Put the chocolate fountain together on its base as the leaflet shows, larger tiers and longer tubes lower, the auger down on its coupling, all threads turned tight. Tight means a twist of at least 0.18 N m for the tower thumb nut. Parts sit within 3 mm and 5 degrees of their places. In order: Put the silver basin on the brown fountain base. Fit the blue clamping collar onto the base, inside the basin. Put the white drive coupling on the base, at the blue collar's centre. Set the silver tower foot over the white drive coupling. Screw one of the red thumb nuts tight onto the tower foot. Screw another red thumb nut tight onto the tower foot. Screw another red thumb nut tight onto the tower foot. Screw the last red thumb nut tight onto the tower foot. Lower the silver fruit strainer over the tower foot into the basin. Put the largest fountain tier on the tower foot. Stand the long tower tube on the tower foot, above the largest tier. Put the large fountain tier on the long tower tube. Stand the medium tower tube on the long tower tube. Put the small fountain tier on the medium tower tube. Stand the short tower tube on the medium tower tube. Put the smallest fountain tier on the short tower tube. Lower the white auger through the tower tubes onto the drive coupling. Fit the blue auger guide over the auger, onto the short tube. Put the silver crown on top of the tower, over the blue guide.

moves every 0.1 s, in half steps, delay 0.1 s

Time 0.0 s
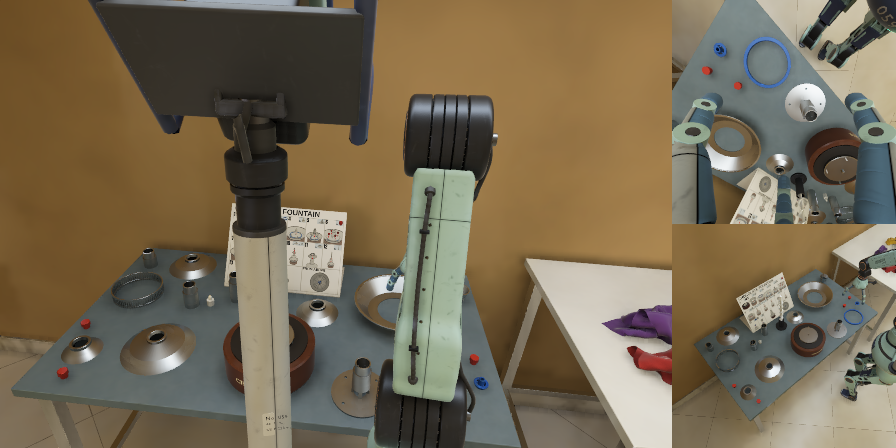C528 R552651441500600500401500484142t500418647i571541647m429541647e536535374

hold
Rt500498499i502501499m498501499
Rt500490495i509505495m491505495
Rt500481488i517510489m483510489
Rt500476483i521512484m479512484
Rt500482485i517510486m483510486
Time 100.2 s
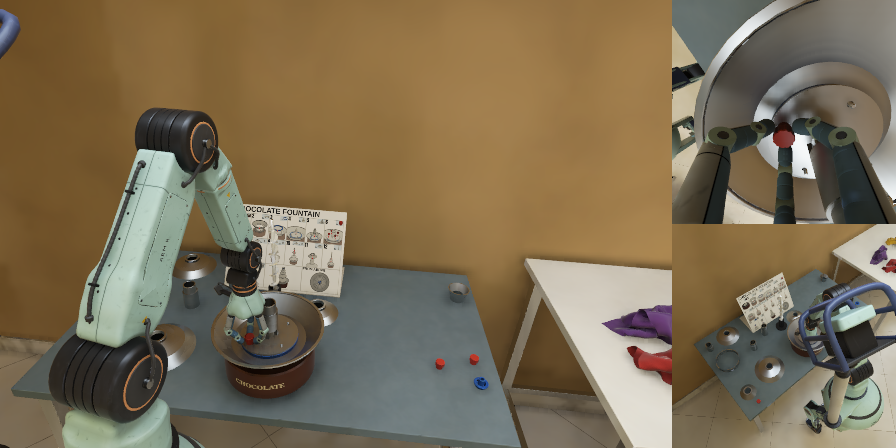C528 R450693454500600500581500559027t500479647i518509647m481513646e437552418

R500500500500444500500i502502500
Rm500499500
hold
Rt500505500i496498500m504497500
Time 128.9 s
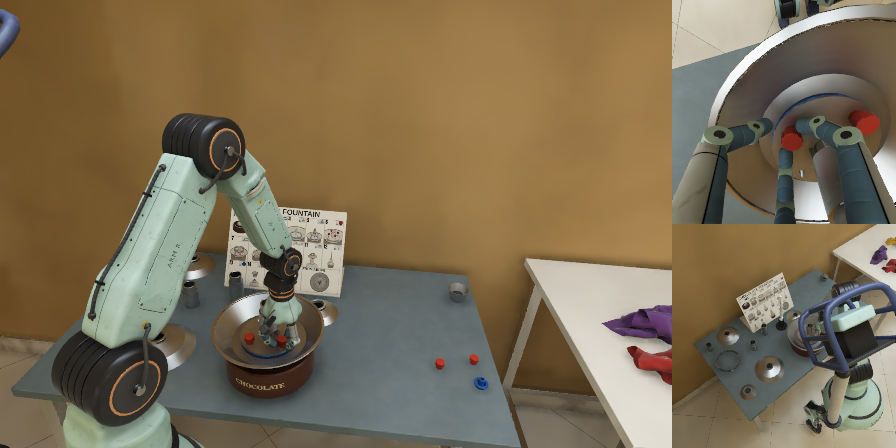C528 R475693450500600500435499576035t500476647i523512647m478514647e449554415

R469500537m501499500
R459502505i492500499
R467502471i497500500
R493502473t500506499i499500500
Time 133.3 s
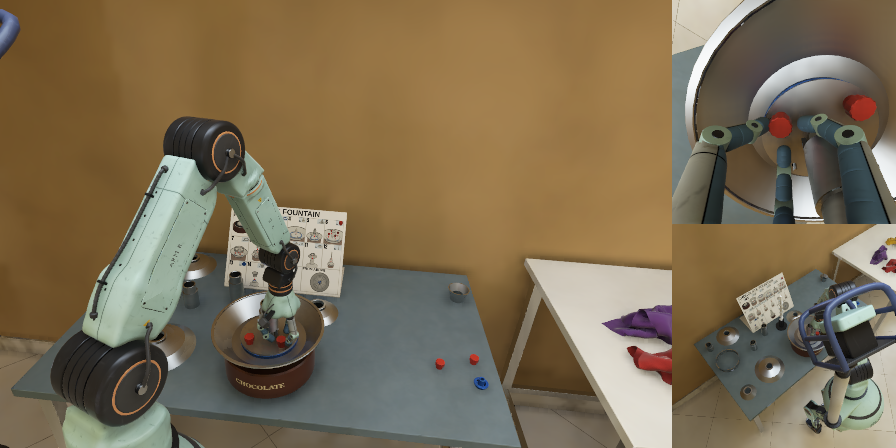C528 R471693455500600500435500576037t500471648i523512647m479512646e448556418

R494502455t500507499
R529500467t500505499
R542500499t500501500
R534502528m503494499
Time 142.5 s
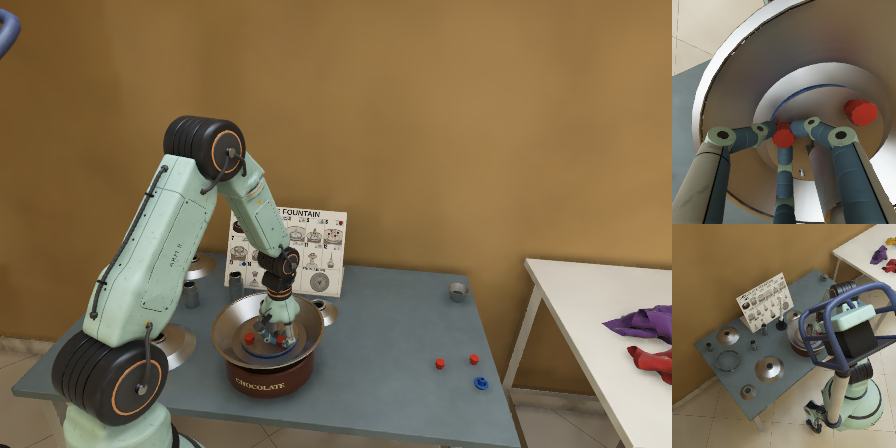C528 R472694452500600500451500587019t500482644i516507644m486510644e448555417

R499498499500512500500t500499500i501501500m499501500
R499498499500462500500t500498500i501501500m498501500
R499498499500422500500t500501500i499500500m500499500
R500500500500408500500t500501500
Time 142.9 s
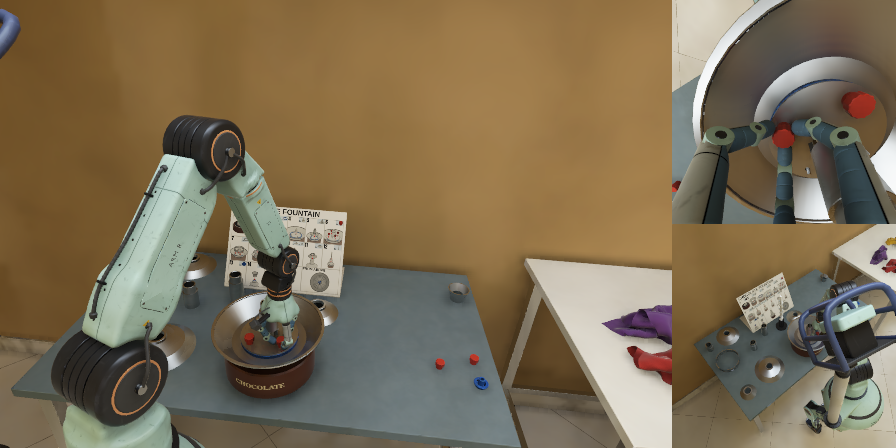C528 R472694452500600500447500585024t500480645i517509645m483511645e448555417

R500500500500412500500
R500500500500444500500m503500499
R500500500500480500500t500502499
Ri499498499m504500499
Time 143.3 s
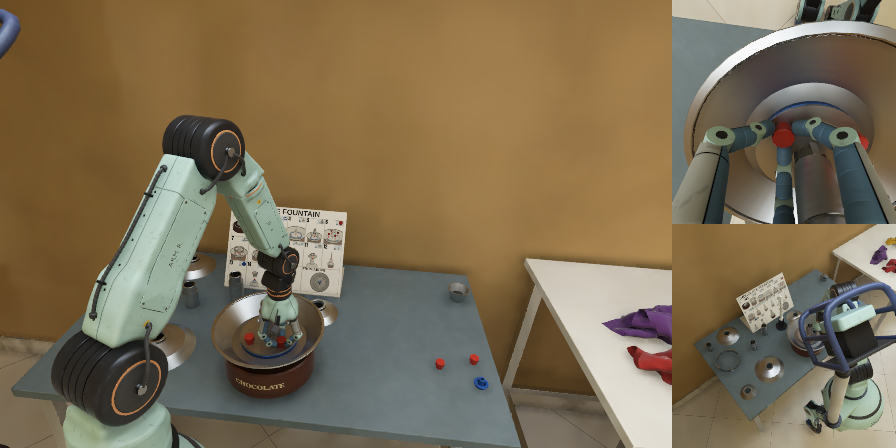C528 R472694452500600500412500547024t500480645i517509645m483510645e448555417

Rt500501500i498499500m501499500
Rt500507497i489494495m510494496
Rt500515493i480489488m519488489
Rt500520490i476486483m524486484
R500500500500502500500t500519490i477486484
R500500500500516500500t500521489i475485482m526486482
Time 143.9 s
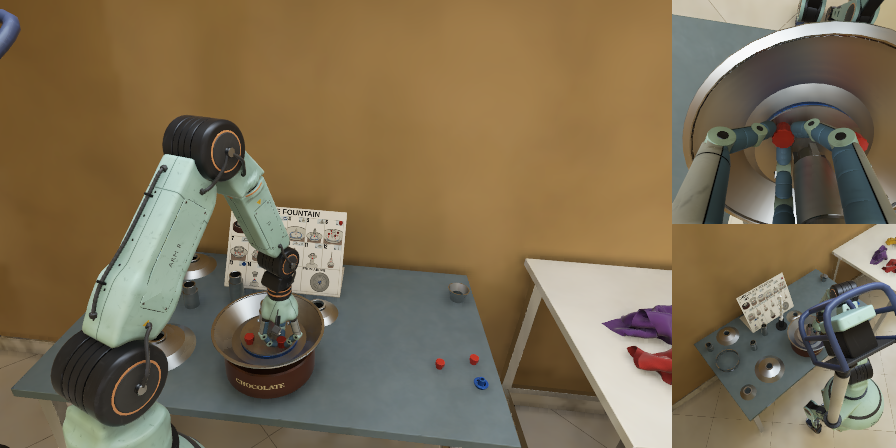C528 R472694451500600500412500547020t500482645i515509644m484509645e448555417

R500500500500530500500t500521488i474484481m528485481
R500498500500536500500
R500498500500536500500t500521488i472485480m525483481
R499500499500536500500
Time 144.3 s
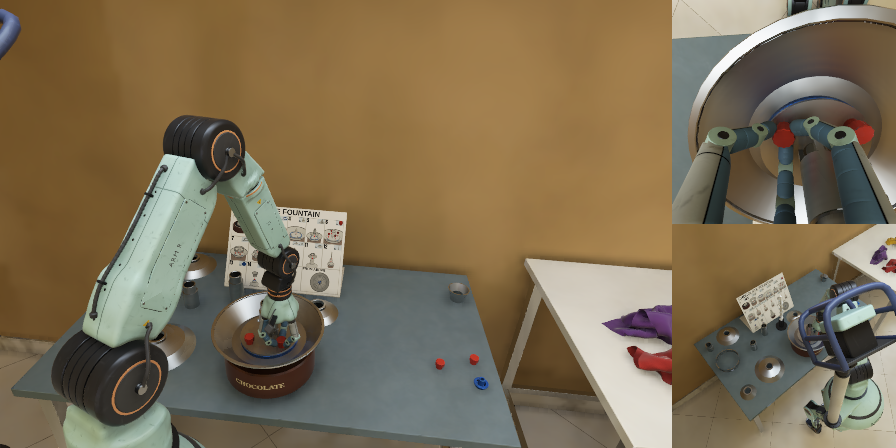C528 R472694452500600500424500565019t500482645i517506645m487511644e448555417

R499498499500536500500i470488480m522481482
R499498499500538500500
R499498499500538500500
R499498499500536500500i469489480
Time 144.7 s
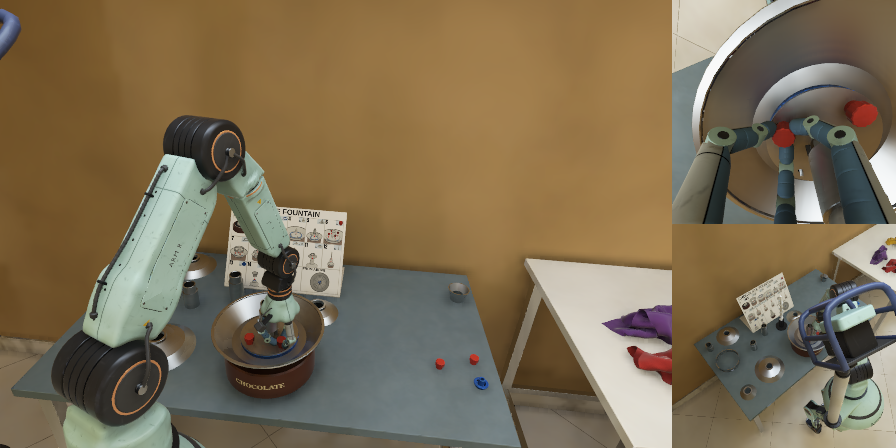C528 R472694452500600500444500583019t500482645i517505645m488511644e448555417

R499498499500536500500
R499498499500522500500i468490480m521480482
R499498499500508500500
hold
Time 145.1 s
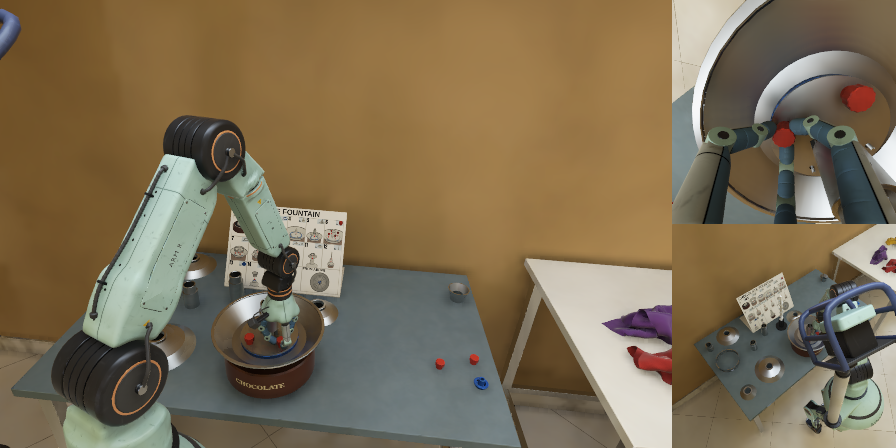C528 R472694452500600500461500592019t500482645i517506645m488511644e448555417

Ri468491479m520479482
Rt500516492i476490486m518486488
R497500497501500501500t500506498i491497497m506494497
R497500497501494501500t500499500i501500500m499500500
R497500497500462500500t500499500i501501500m499500500
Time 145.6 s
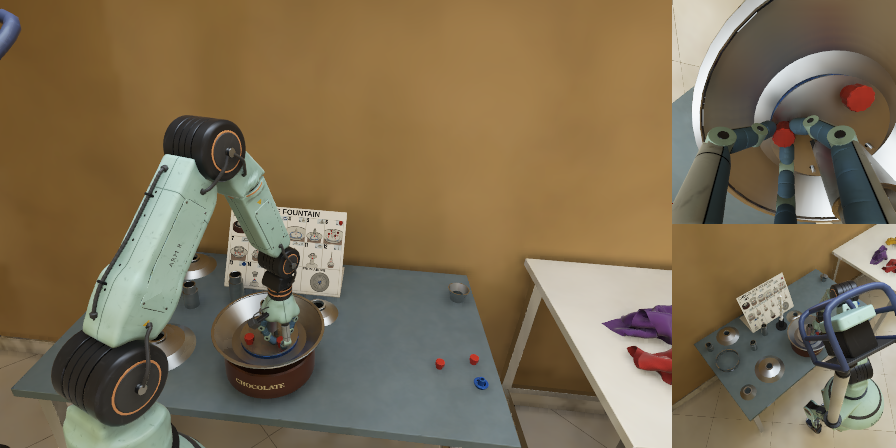C528 R472694452500600500461500592021t500481645i518506645m487512645e448555417

R499502499500428500500
R499502499500414500500
R500500500500416500500
R499500501500448500500m503500499
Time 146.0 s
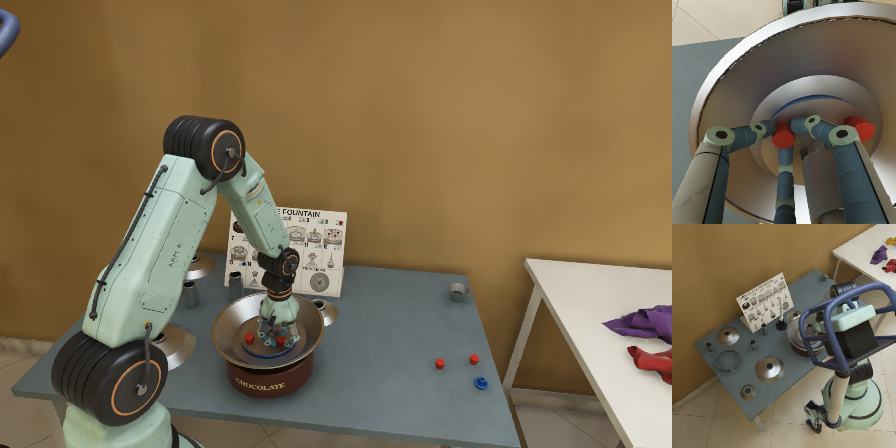C528 R472694451500600500421500561024t500480645i519507645m484512645e448555417

Rt500501499m503500498
R500500500500498500500m504500498
Rt500497501i497502501m497499501
Rm495499502
Ri496501501
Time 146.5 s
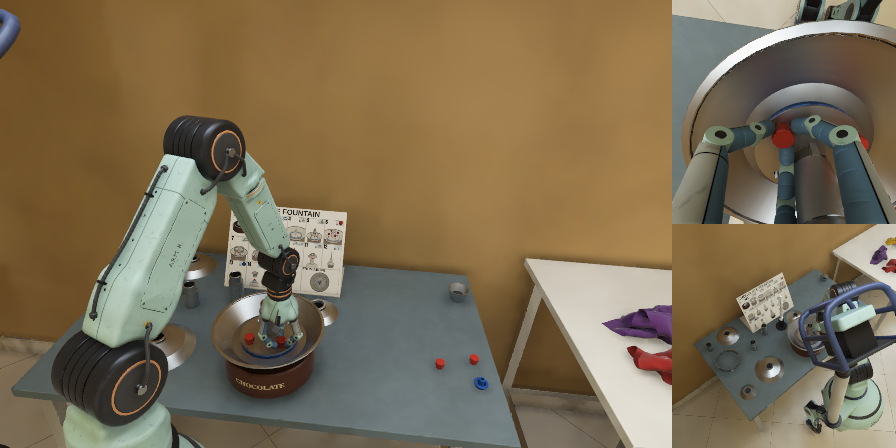C528 R472694452499600500412499548024t500479645i518507645m485512645e448555417

Ri496499501
Ri499500500m501499500
Rt500510496i487493493m513492494
Rt500519491i476487483m524486485
Rt500524487i470483476m529483478
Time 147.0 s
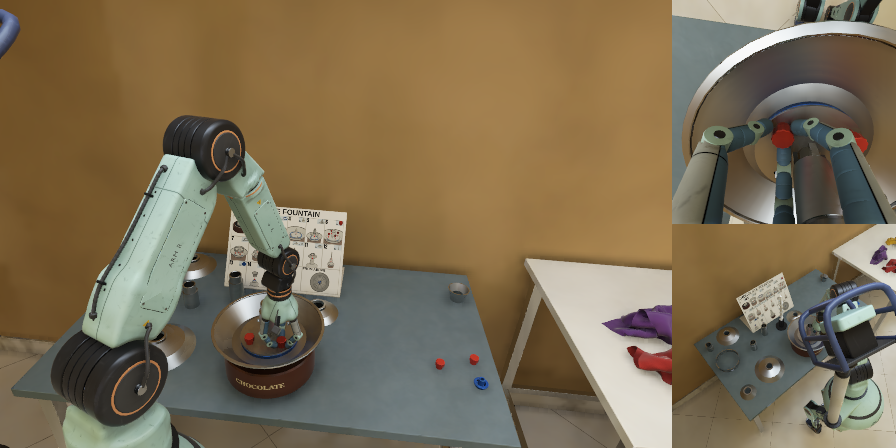C528 R472694451499600500412499548023t500479645i515508647m483510646e448555417

R501498501500502500500t500519490i473485480m526486482
R501498501500512500500t500514494i479489487m519489489
R500498500500524500500t500515493i478488485m521488487
R500498500500530500500t500517491i474487482m523486485
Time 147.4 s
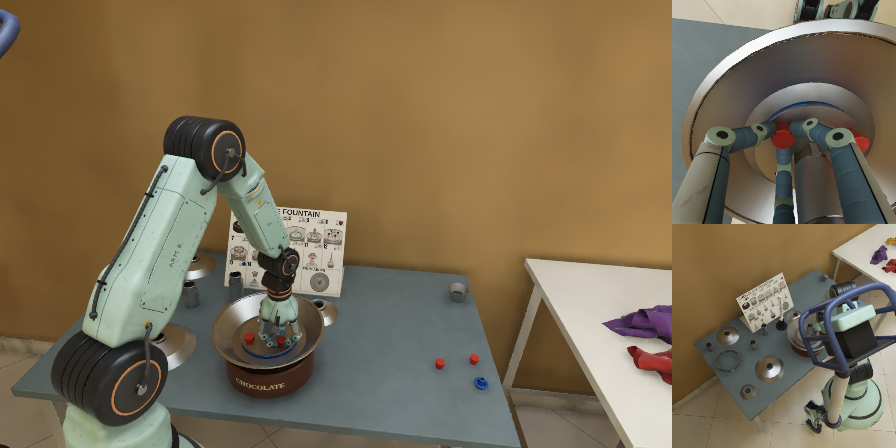C528 R472694452499600500414499551019t500481645i515507645m485509645e448555417

R500498500500532500500t500519490i472487480m524485483
R500498500500532500500t500521488i469486477m525483481
R499498499500532500500i468488477m524482481
R499498499500532500500i467489477m522481482
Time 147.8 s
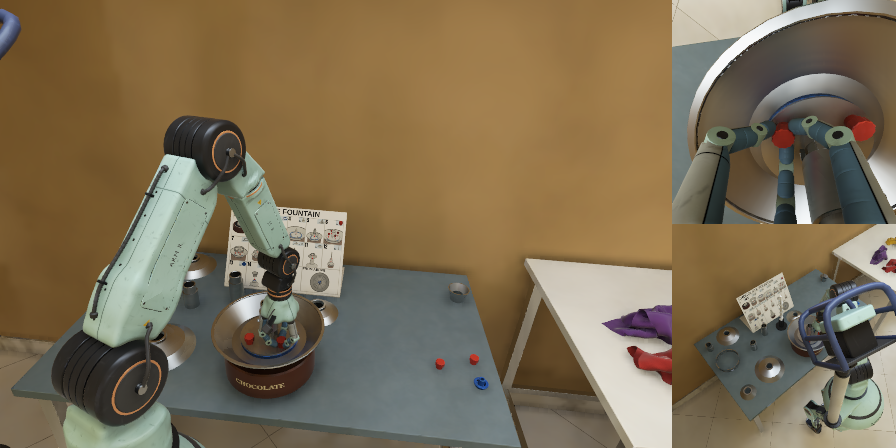C528 R472694452500600500428500569019t500481645i517505646m488511644e448555417

R499498499500532500500i467490478m521480482
R499498499500532500500
R499498499501532501500
R499498499501532501500i466491478m520478482
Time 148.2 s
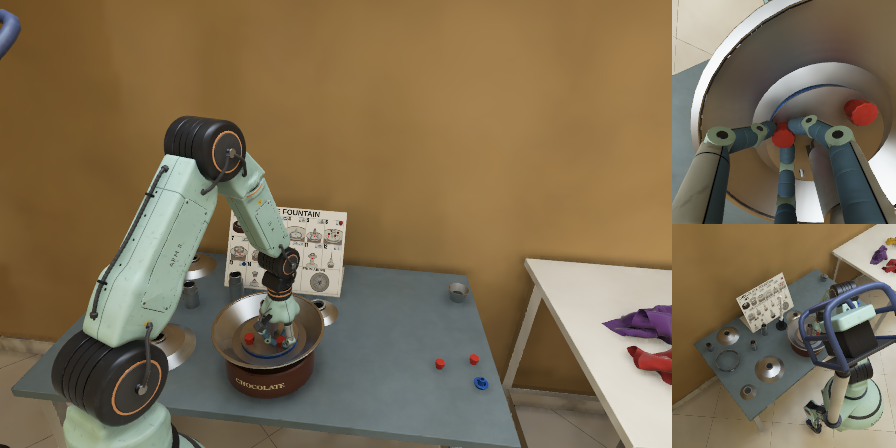C528 R472694452500600500446500584019t500481644i517504645m488511644e448555417

R499498499500530500500
R499498499500520500500i465493477m520476481
hold
Ri465496478m519474481
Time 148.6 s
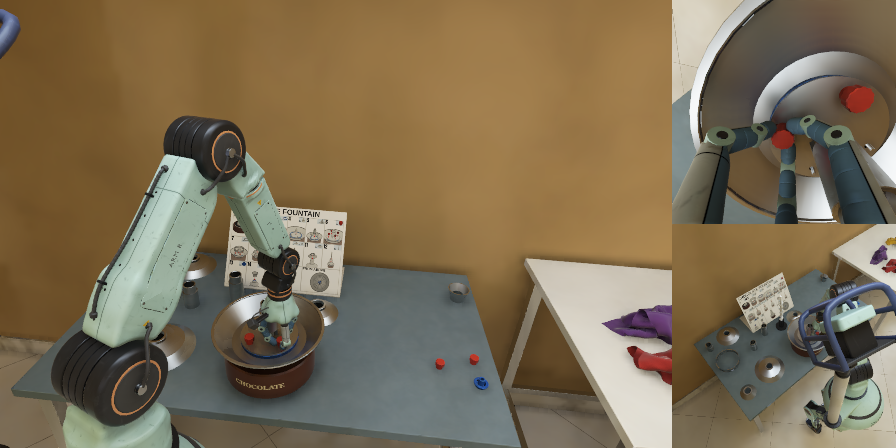C528 R472694452499600500463500593019t500482644i516503645m489513644e448555417

hold
Rt501516492i472494483m518480486
Rt500506498i490498496m506493497
Rt500499500i501500500m499500500
R500498500t500497500i503502500m497501500
R500498500
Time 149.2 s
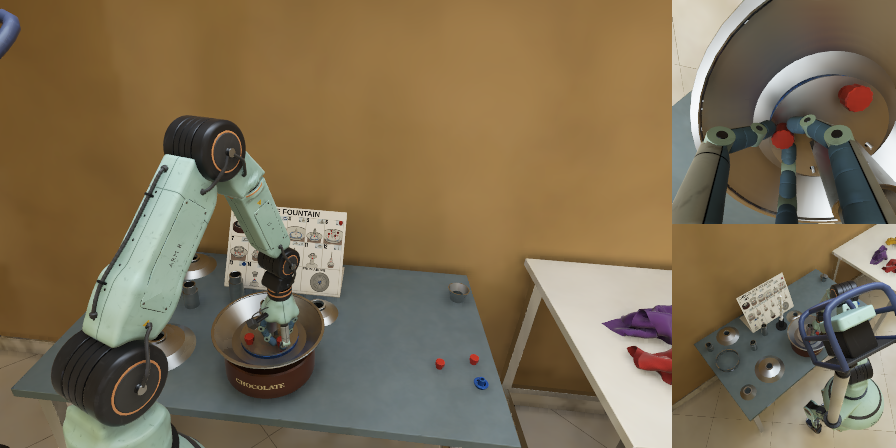C528 R472694452499600500463499593022t500480645i518503646m487515645e448555417

hold
hold
Rt500502500
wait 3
R500488500t500499500i501501500m499501500
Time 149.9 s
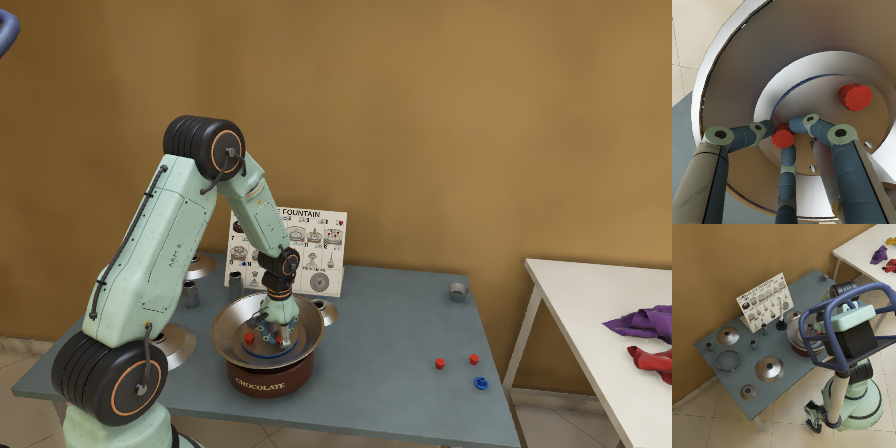C528 R472694452499600500464499593025t500480645i519504645m486515645e448555417

R500472500
R501450499t500499499
R507426498t500498500i504504500m497500500
R518412495t500496501i503506501m495499501
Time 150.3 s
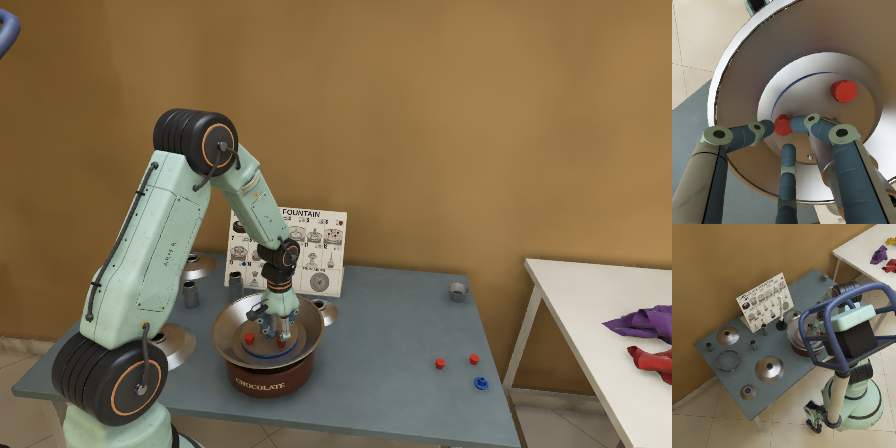C528 R472686451499600501464499593027t500479644i520505645m485516645e446551413

R531410491499502499500t500496502i503506501m494498501
R541426487499514499500t500496501i501505501m495499501
R545446485499526501500t500498501
R554462485499532501500m498500501
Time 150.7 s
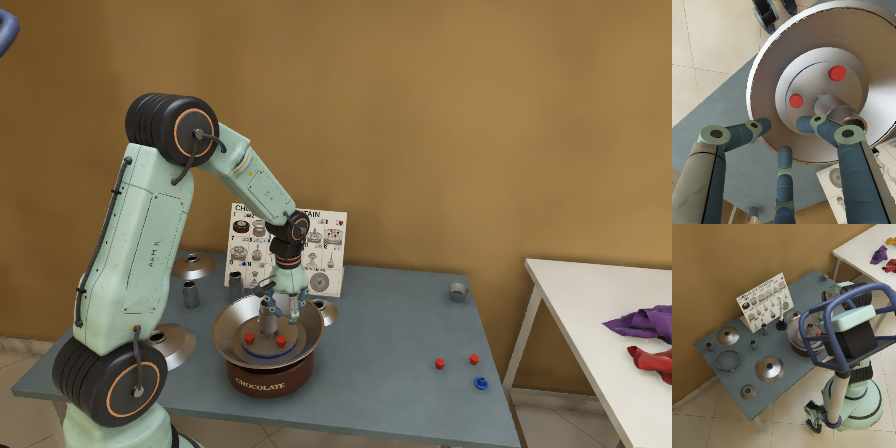C528 R479668449500600501470499596036t500474646i523512646m479514646e442543402

R561470484500536500500
R568476479499536499500
R573480476499536499500t500499500
R576486476499536499500
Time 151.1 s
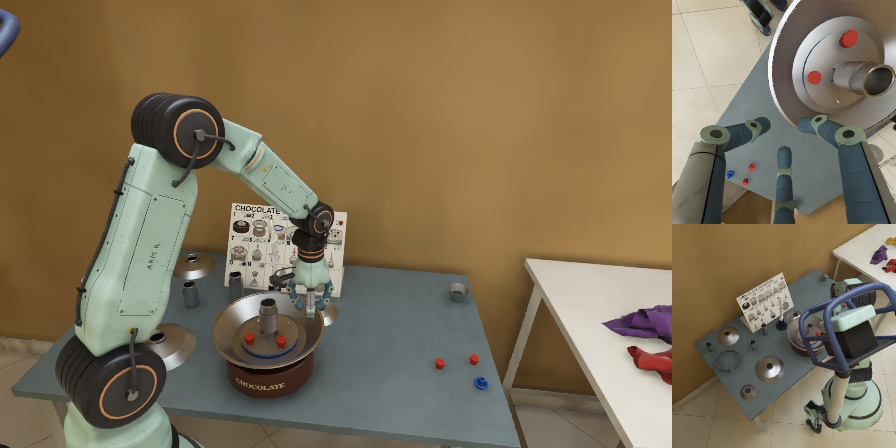C528 R493662445499600500496500600037t500474646i523513646m477514647e445543398

R579486476500536500500
R576488476500536500500
R577488475499536499500
R579488476499536499500
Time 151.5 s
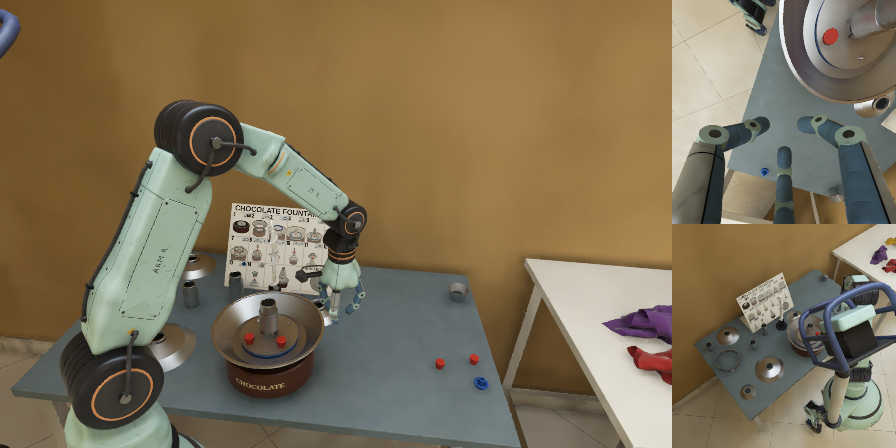C528 R510659440499600500524500597038t500473646i523513646m477514647e452545398

R577486478500536497500
R577486478500536497500
R576486476499534499500
R579488476500536500500
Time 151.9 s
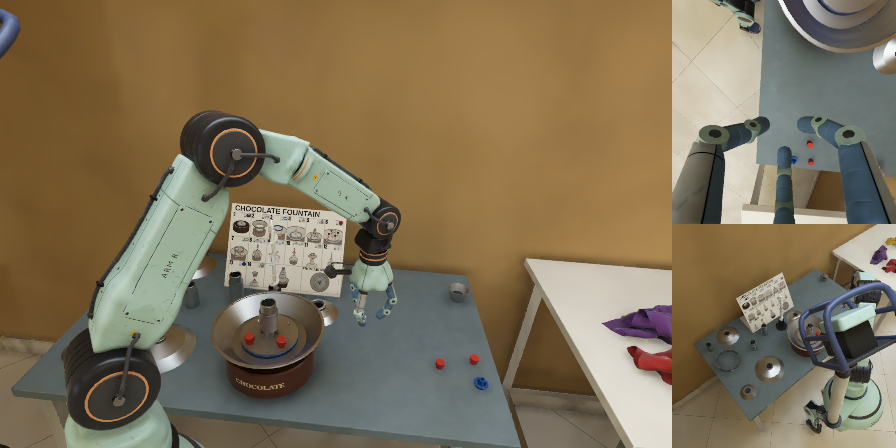C528 R527656435500600500549500587038t500473646i523513646m477514647e461548397

R579488476501536499500
R572488478500532497500
R561488481499528499500
R544492487499522499500
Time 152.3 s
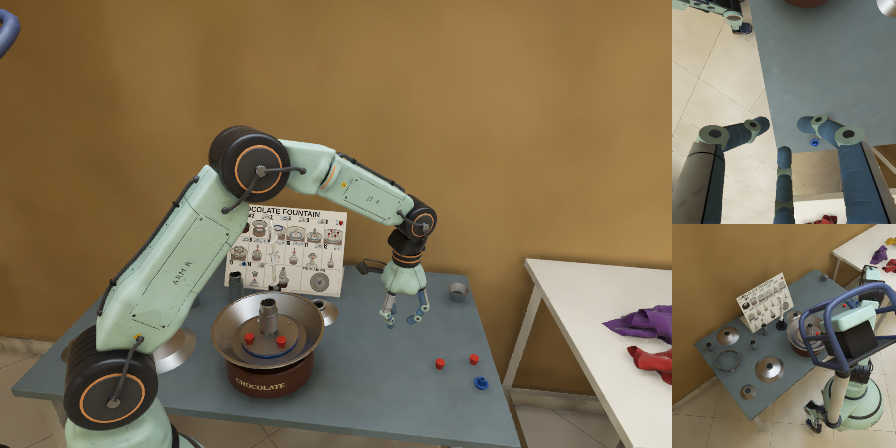C528 R543653431500600500569500572038t500473646i523513646m477514647e470553397

R528496491501514499500
R513498496
hold
hold
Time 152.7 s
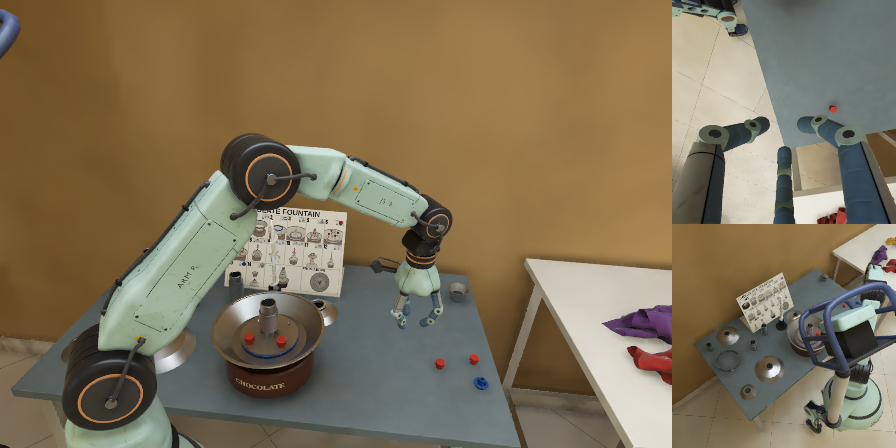C528 R548652429500600500575500566038t500473646i523513646m477514647e474556396

hold
R500506500
R499518499497500500500e499518501
R499528499e499534501
R500536497e497544500
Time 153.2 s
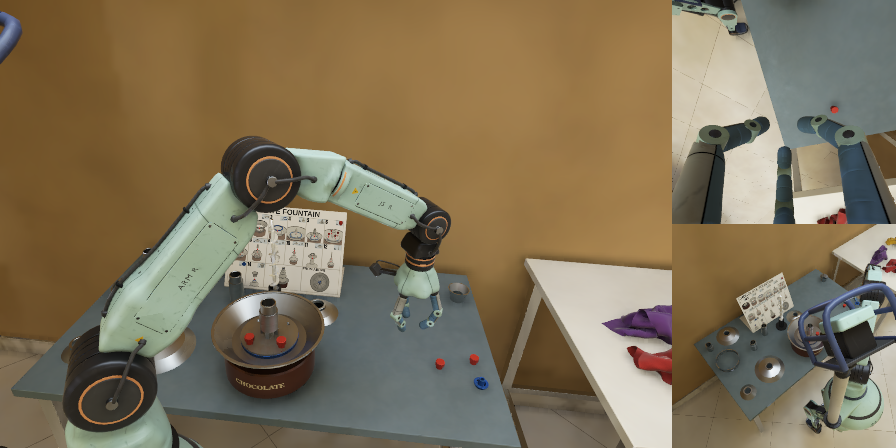C528 R548655429500600499575500566038t500473646i523513646m477514647e474557396

R501540499e499544499
R501552501e501548501
R500544503e500544500
R499544501e500542500
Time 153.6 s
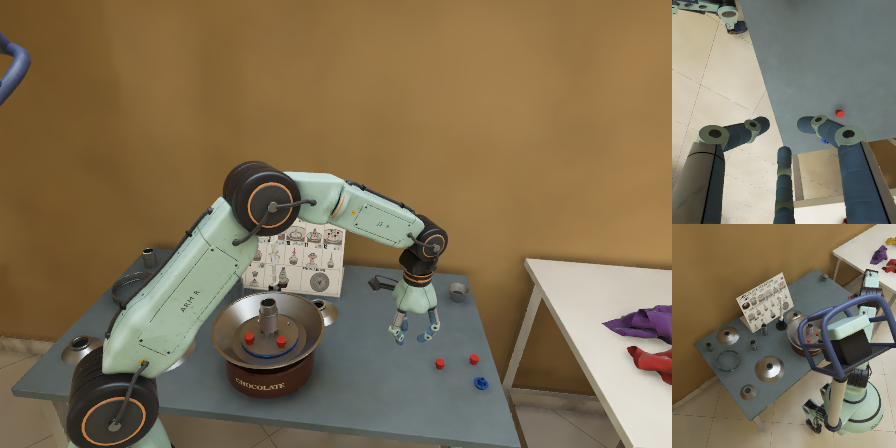C528 R548665429500600499575500566038t500473646i523513646m477514647e474567396

R500538500e500538500
R500536500e500538500
R501538501e499538501
R500540500e499540501
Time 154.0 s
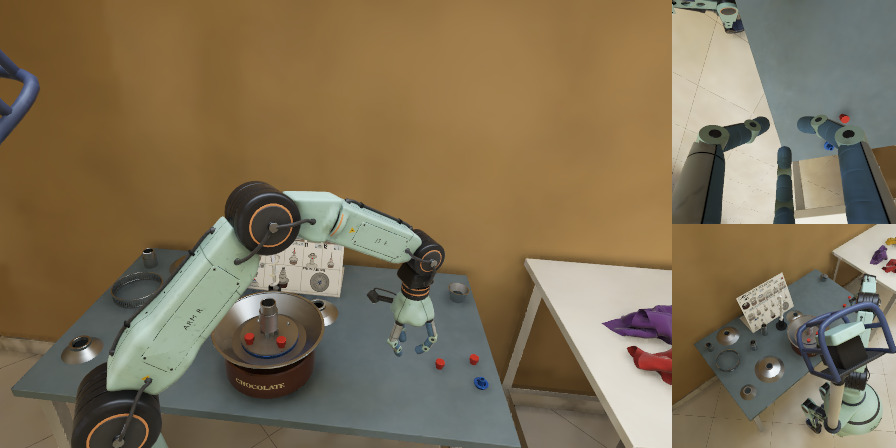C528 R548673429500600499575500566038t500473646i523513646m477514647e474576397

R499540501e499540501
R499542501e500542503
R501540501e499540504
R501540501e499540504
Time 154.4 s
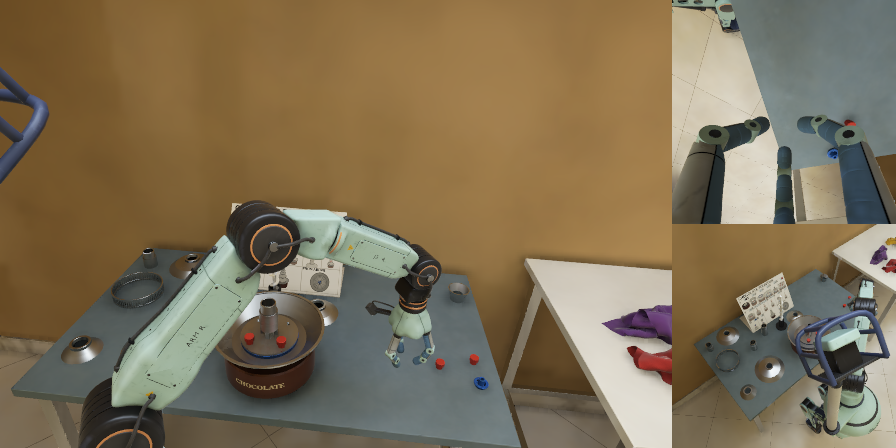C528 R548682429500600499575500566038t500473646i523513646m477514647e474585397

R500542500e499540504
R500542500e499540504
R500540500e497540506
R500540500e497540506
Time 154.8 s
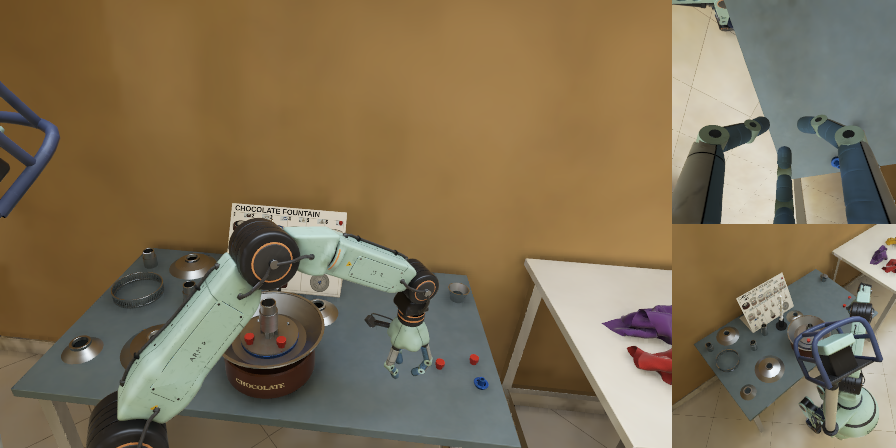C528 R548691429500600499575500566038t500473646i523513646m477514647e474594398

R499540501e497542506
R499538501e496542507
R500538500e496540507
R500536500e496540507
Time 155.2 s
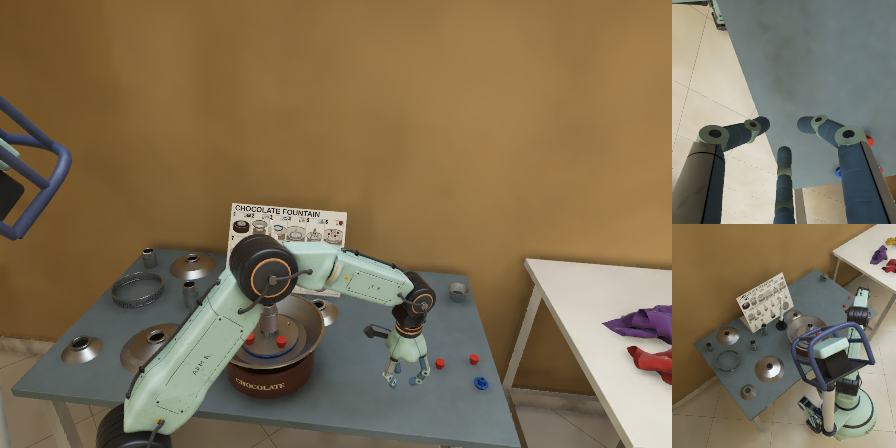C528 R548700429500600499575500566038t500473646i523513646m477514647e473603400

R501526499e493536504
R500516497e494524503
hold
hold
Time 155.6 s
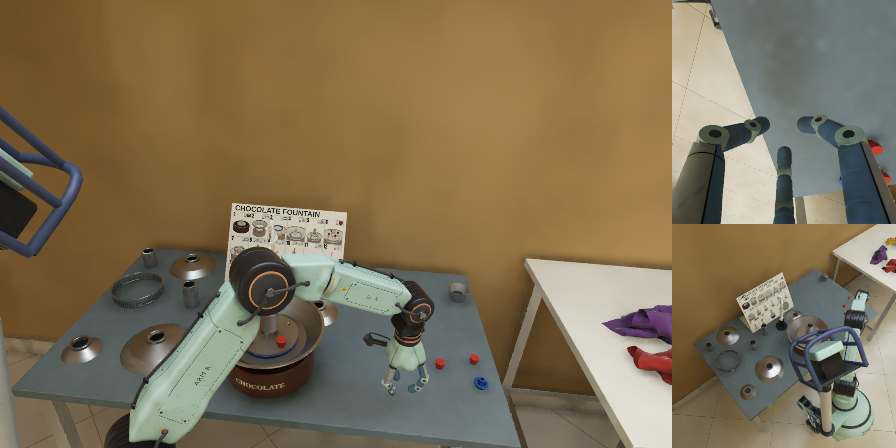C528 R548705429500600499575500566038t500473646i523513646m477514647e472610401

hold
hold
hold
B501499500
B506496500
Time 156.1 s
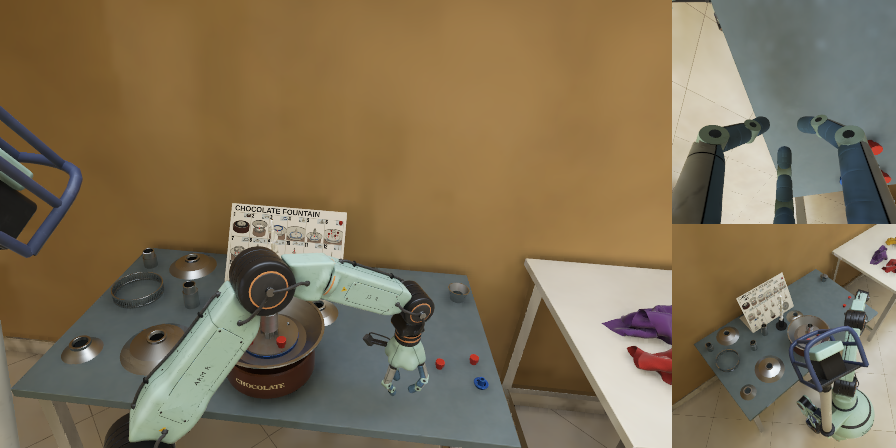C528 R548705429500600499575500566038t500473646i523513646m477514647e472610401

B514489500
B523482499
B531476499
B538471499
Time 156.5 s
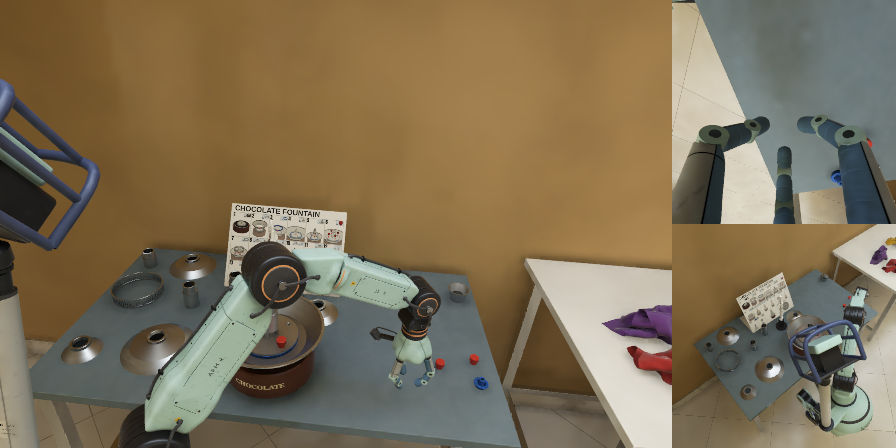C528 R554705435500600499575500566038t500473646i523513646m477514647e477610406

B542467499
B544466499
B542468499
B539470499
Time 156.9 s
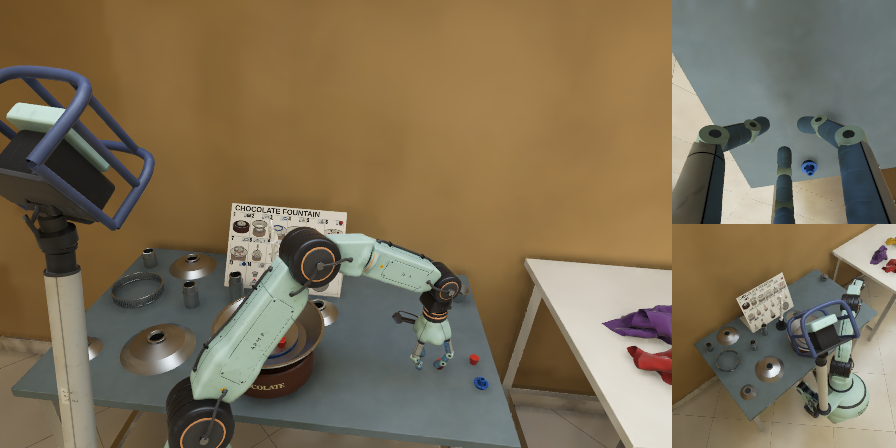C528 R570705452500600499575500566038t500473646i523513646m477514647e492610422

B534474499
B527479499
B518486499
B508494500
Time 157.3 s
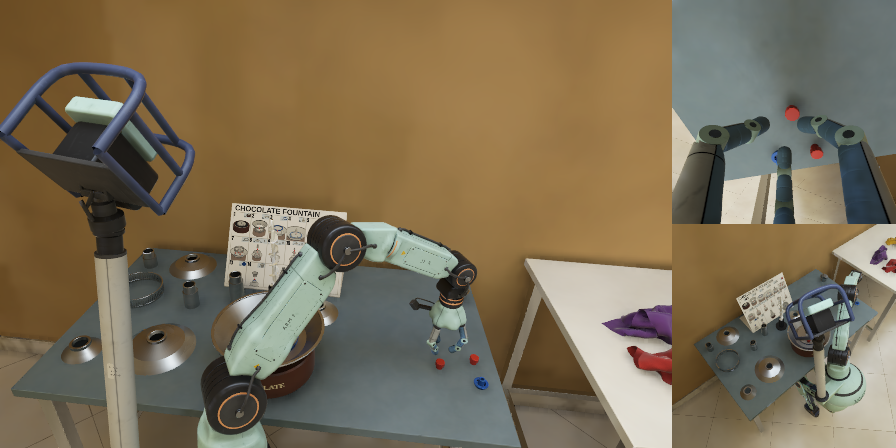C528 R582705465500600499576501565038t500473646i523513646m477514647e505610436

hold
hold
hold
R501502501
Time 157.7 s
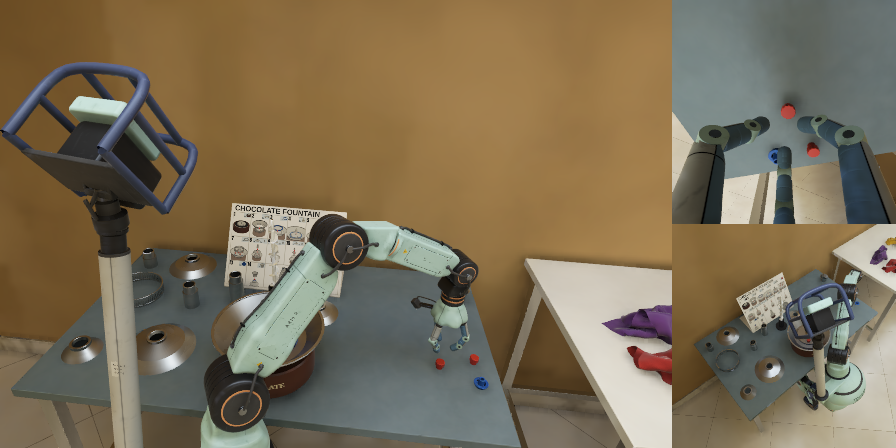C528 R582705465500600499576500565038t500473646i523513646m477514647e506610438

hold
hold
R501508501
R503520503
R503540506
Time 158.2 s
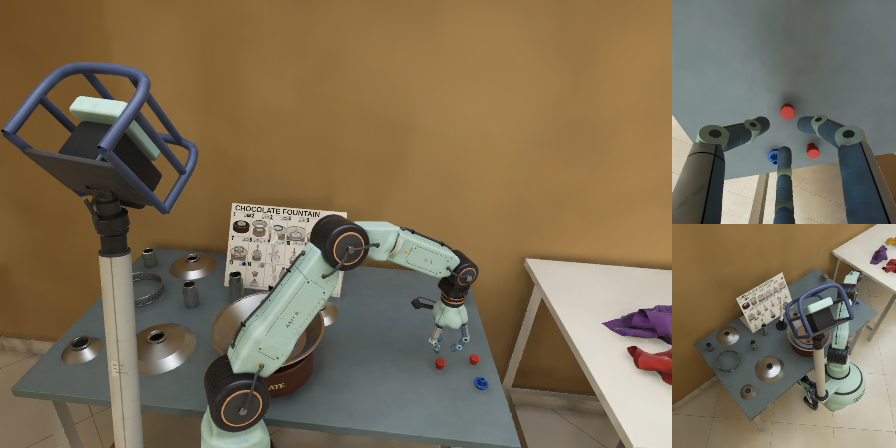C528 R583706465500600499576500565038t500473646i523513646m477514647e507610438

R504556507
R504564504501500501500
R503560503t500505500i496498500m504497500
R501542501
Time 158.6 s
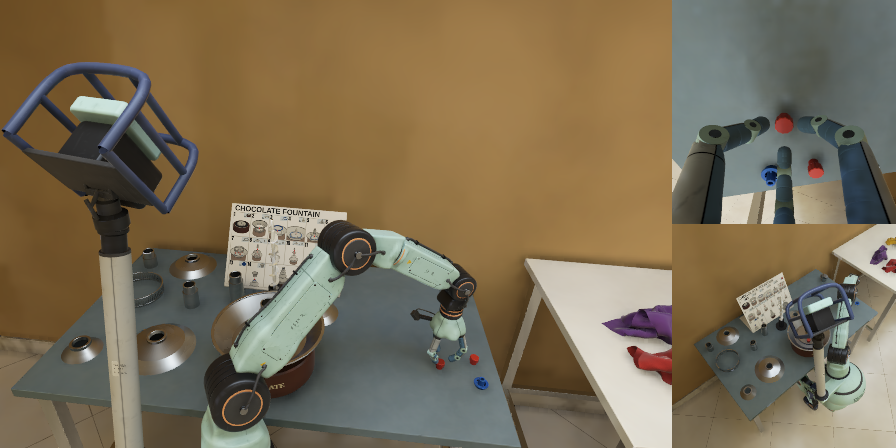C528 R584718466499600500576501565038t500473646i523513646m477514647e511615440

R500526500t500505500i496498500m504497500
R500514500t500505500i496498500m505497500
Rt500505500i496498500
Rt500505500i496498500m505497500
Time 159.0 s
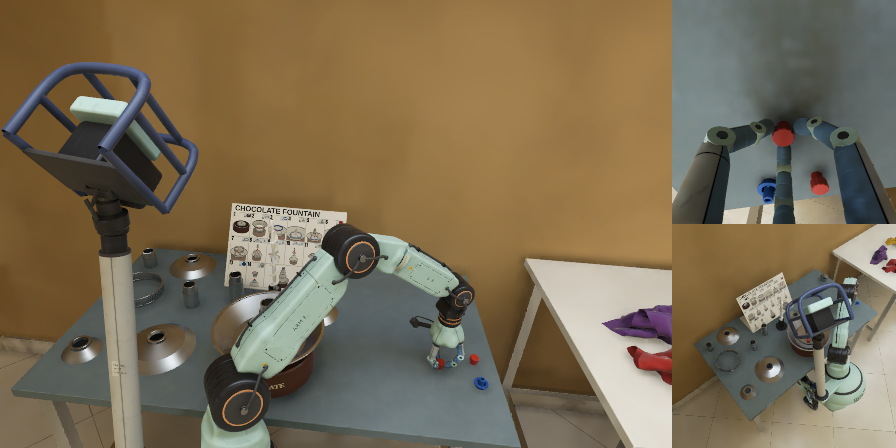C528 R584723467500600500576500565025t500480646i518510646m482510647e513617441

Rt500499500i496498500m501499500
Rt500505498i493496497m507495496
Rt500511495i487492493m514491492
Rt500516492i482490488m520489488
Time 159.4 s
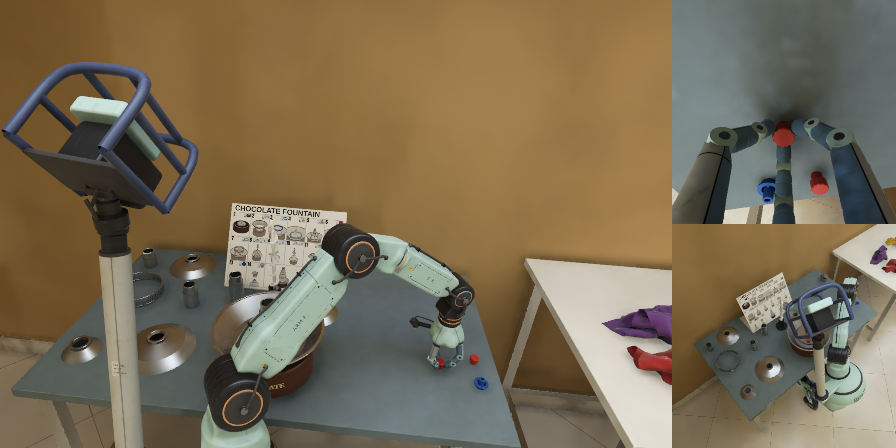C528 R584723467500600500576500565022t500481647i516509647m484509647e513617441

Ri482490489
R500498500
R500486500m518489489
R496472501
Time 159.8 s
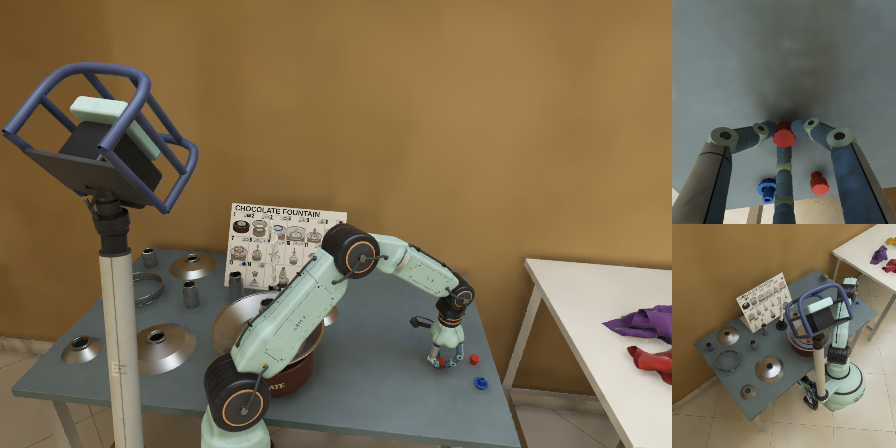C528 R584723467500600500576500565020t500482646i516508646m485509646e513617441

R476456510501502499500
R454446522500506500500
R428448534500512500500
R413460541500514500500
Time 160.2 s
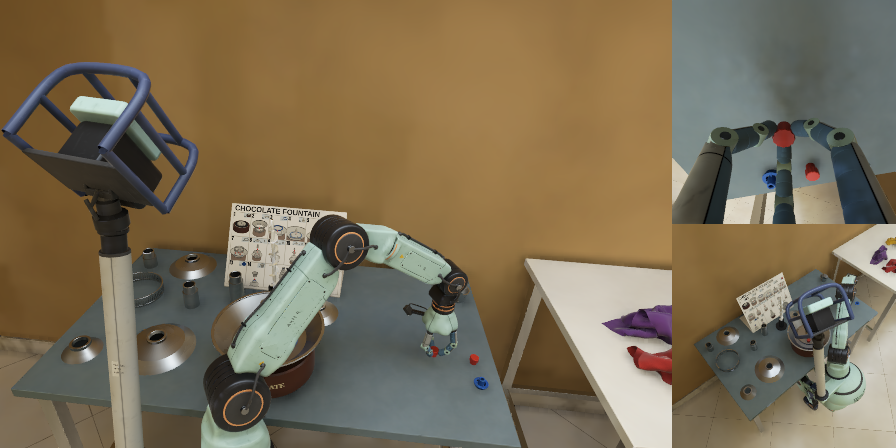C528 R577713470500600500578500563020t500482646i516508646m485509646e507612440

R406462542500514500500
R404460541499514501500
R402460535500516503500
R401460530501516501500
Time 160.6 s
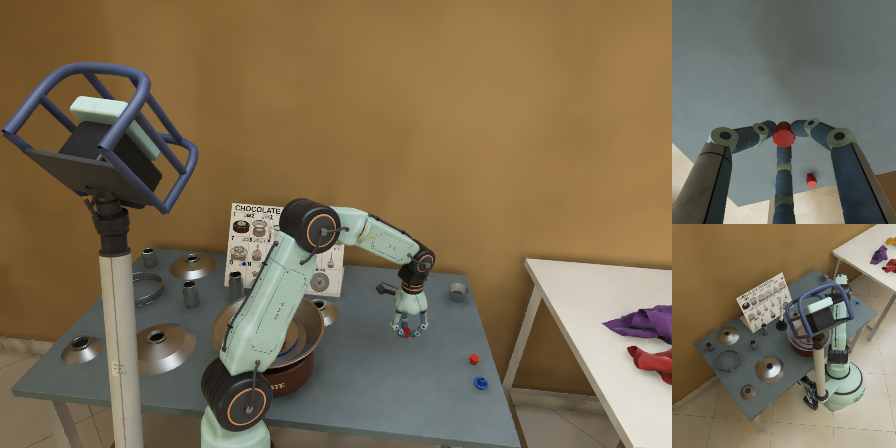C528 R556704479501600500584499554020t500482646i516508646m485509646e491602440

R401460524501516501500
R398458521500516503500
R398458516500516503500
R397456511500516503500
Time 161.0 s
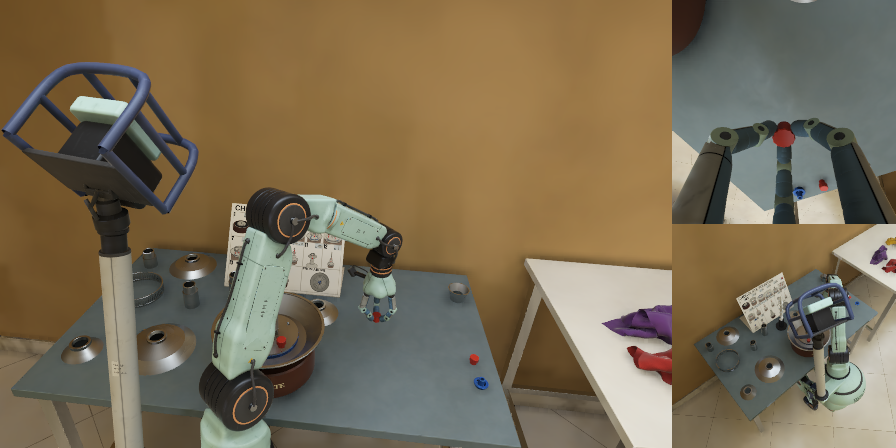C528 R534695484501600500590499543020t500482646i516508646m485509646e475595435

R395456504499516501500
R398456499500516500500
R398454493501518501500
R398454487500518503500
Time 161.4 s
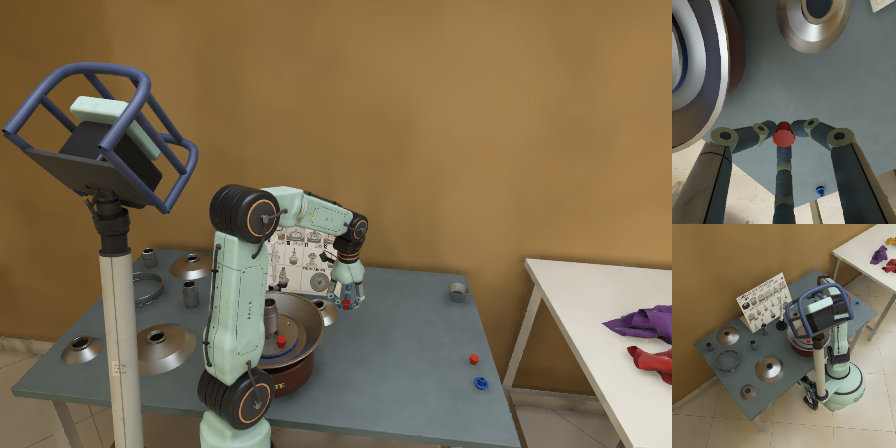C528 R512686484502600500595498532020t500482646i516508646m485509646e461589424

R401452482500518503500
R403452476500518503500
R403450467500520503500
R409458465500518503500
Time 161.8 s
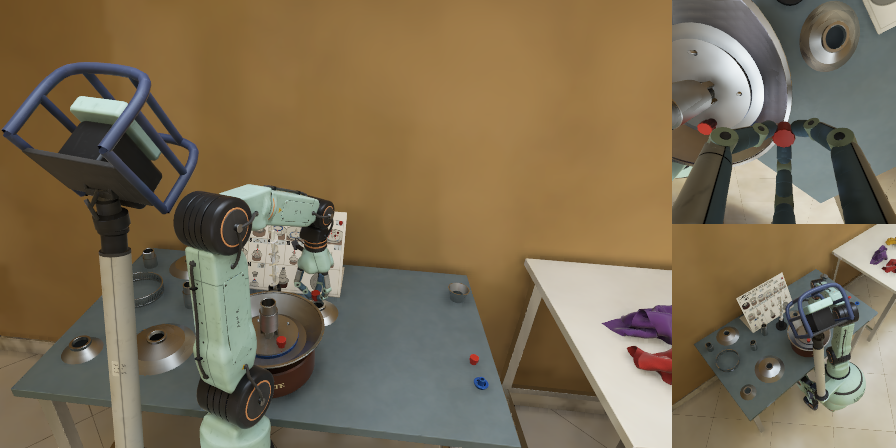C528 R490676479501600501598499518020t500482646i516508646m485509646e451586408

R419490466500516503500
R437530473500514503500
R463564486m517488489
R487580496499502501500
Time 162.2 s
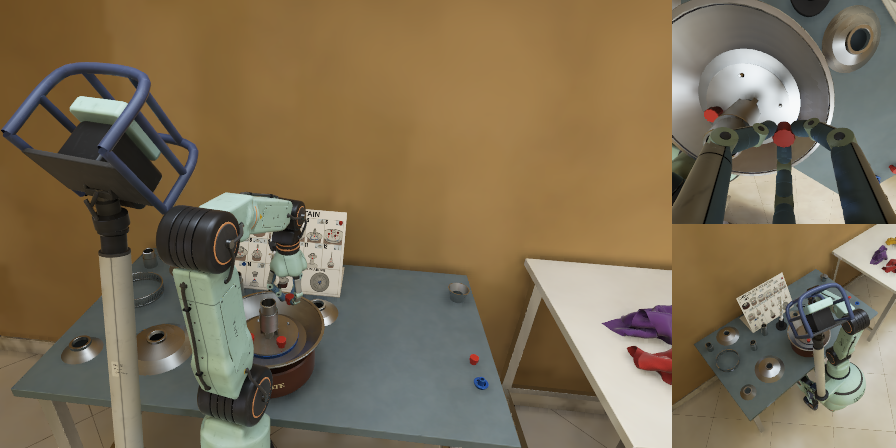C528 R474676472501600501600499507020t500482646i516508646m485509646e449586393

R497568500
R500540500
R501518499
hold
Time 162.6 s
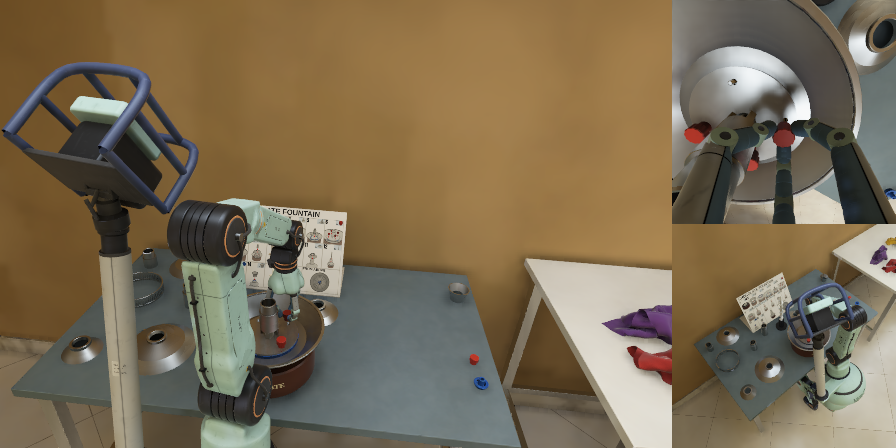C528 R474689472500600500600500507020t500482646i515508646m485509646e452585398

R500500500
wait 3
R499502501
R499504504
R499506504
